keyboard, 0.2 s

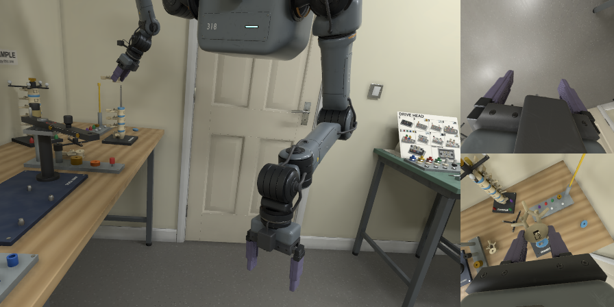R -524 87 1322, -56 82 12, 21 0 98, 44. L 137 410 491, 9 99 -6, -79 11 61, 94. Base. Camera 1213, 3 29 96, 99 -11 0

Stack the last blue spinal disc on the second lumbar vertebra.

R> d14 f3 s1 q2 j2 x10
